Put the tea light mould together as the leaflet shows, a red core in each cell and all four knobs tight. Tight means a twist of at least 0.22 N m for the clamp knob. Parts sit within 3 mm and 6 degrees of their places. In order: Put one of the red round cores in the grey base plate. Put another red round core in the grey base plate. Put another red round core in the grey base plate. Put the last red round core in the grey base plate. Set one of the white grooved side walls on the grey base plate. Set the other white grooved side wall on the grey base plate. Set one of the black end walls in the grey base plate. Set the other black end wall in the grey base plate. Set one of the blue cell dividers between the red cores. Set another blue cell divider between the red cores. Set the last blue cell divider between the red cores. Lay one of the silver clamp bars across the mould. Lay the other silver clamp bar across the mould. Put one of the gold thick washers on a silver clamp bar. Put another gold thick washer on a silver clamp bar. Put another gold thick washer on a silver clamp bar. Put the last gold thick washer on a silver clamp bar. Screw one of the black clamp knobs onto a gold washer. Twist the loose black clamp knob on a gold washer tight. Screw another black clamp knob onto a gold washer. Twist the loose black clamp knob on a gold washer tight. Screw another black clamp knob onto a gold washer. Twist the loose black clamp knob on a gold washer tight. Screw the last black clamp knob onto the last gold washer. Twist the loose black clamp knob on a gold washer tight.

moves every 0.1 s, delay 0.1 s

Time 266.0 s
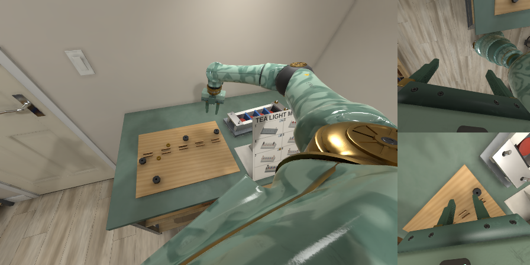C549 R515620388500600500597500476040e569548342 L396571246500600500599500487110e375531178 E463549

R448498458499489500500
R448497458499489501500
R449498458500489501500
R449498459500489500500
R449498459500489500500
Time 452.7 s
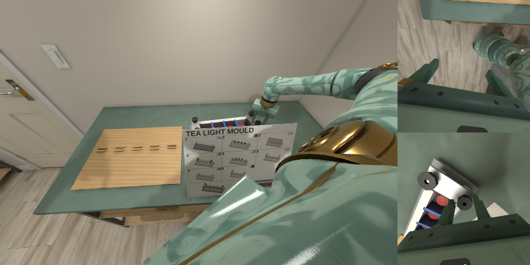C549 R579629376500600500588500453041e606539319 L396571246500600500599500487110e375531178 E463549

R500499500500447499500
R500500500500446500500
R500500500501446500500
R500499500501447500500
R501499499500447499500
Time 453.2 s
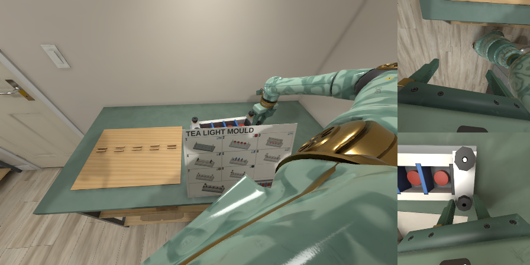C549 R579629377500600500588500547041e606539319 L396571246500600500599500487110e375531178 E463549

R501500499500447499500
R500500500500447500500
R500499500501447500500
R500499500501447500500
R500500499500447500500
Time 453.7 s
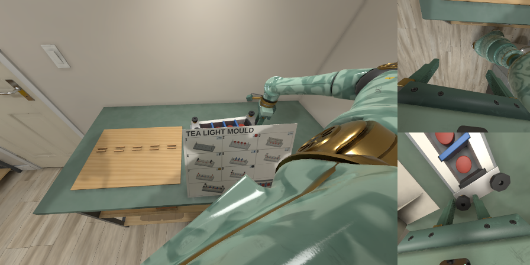C549 R579629377500600500510500599041e606539319 L396571246500600500599500487110e375531178 E463549

R500500500500447500500
R500500500501447500500
R500500500501447499500
R500500499501446499500
R500500500500446500500
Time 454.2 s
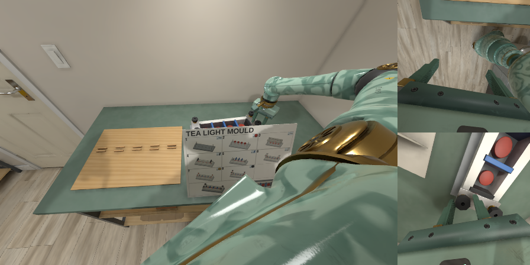C549 R579629377500600500423500564041e606539319 L396571246500600500599500487110e375531178 E463549

R501500500500458500500
R500500500500480500500
R500500500500495500500
hold
hold
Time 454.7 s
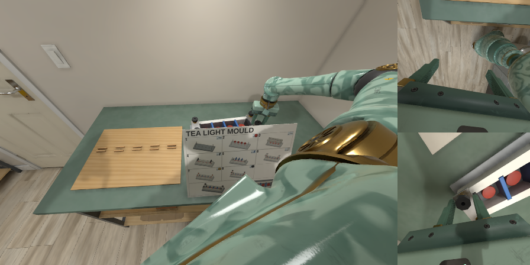C549 R579630377500600499402500520041e606540319 L396571246500600500599500487110e375531178 E463549

R500499499501500500460
R500499499501500500460
R499499499500500500469
hold
R499499499500512501500
R499499499500534501500
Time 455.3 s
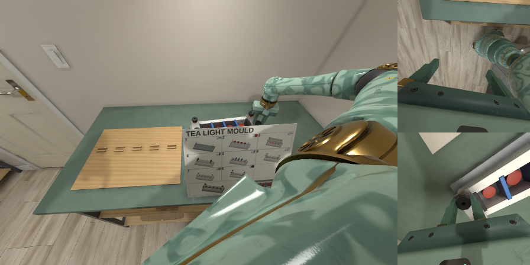C549 R579630377500600500402500520030e606540319 L396571246500600500599500487110e375531178 E463549

R499499500500549501500
R499499500499554501500
R499499500500555501500
R498499500500556501500
R498499500500556501500
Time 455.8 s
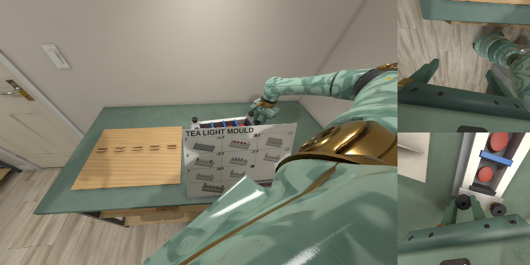C549 R580630377501600500447500585030e606540319 L396571246500600500599500487110e375531178 E463549

R498499500500555501500
R498499501500555501500
R498499501500555502500
R498499501500556502500
R498499502500556501500
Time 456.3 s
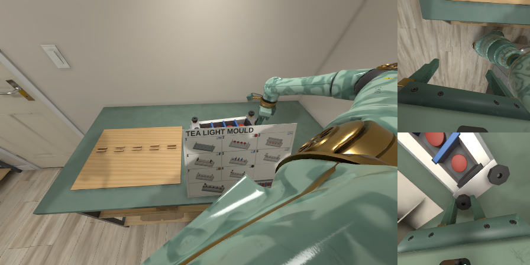C549 R580630376501600500544500590030e606540319 L396571246500600500599500487110e375531179 E463549

R498499502500555501500
R498499502500555501500
R499499502500555501500
R499499502501555501500
R499499503501555501500
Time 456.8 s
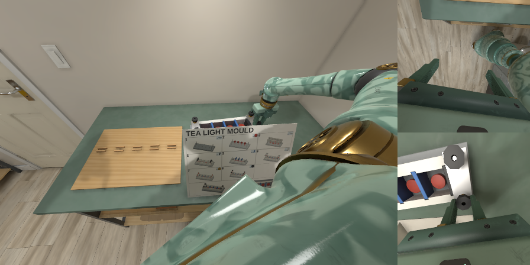C549 R579630376501600499599499511030e606540319 L396571246500600500599500487110e375531179 E463549

R499499503501556501500
R500499503501544501500
R500499503501523501500
hold
hold
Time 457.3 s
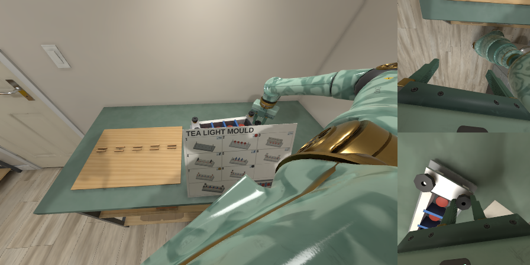C549 R579630376501600499578499438030e606540319 L396571246500600500599500487110e375531179 E463549

R500499502501501501514
hold
hold
R501499500500501500500
R500496500
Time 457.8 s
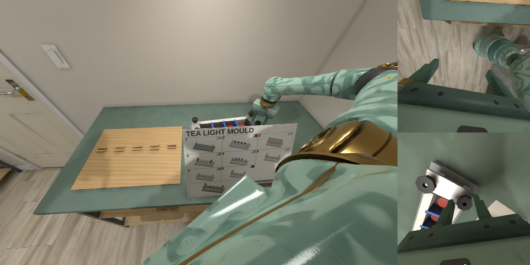C549 R579630376500600500578500437044e606539319 L396571246500600500599500487110e375531178 E463549

R500484500
R501470499
R506460494500501500500e504465491
R512458489e504459487
R522466481500502500500e504455481
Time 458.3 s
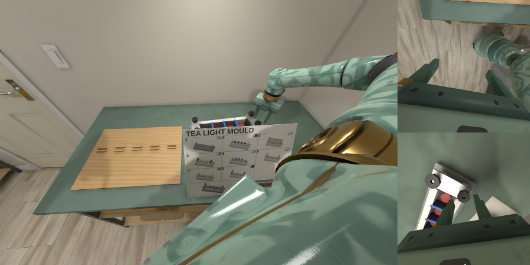C549 R580619376500600500577500436044e607530317 L396571246500600500599500487110e375531178 E463549

R532478473499503500540e505458476
R537486469499503501540
R538489468500502501540
R536491469500502500525
R532491473499502500500
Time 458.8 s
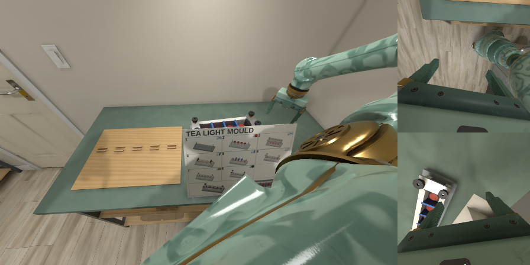C549 R596607363500600501574501433099e609510305 L396571246500600500599500487110e375531178 E463549

R525493479499502500500
R518495485
R510498491
hold
hold
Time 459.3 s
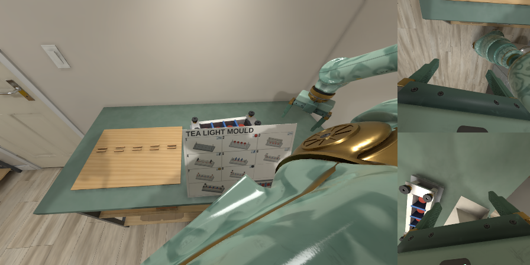C549 R608604353499600500572501431109e611504296 L396571246500600500599500487110e375531178 E463549

hold
hold
hold
hold
hold
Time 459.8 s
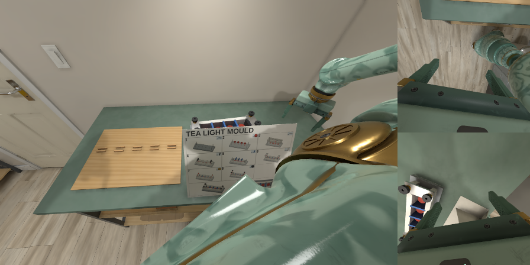C549 R608604353500600500572500431109e611504296 L396571246500600500599500487110e375531178 E463549

hold
hold
hold
hold
hold
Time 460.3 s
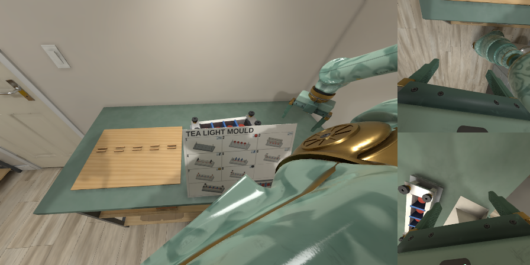C549 R608604353500600500572500431109e611504296 L396571246500600500599500487110e375531178 E463549

done
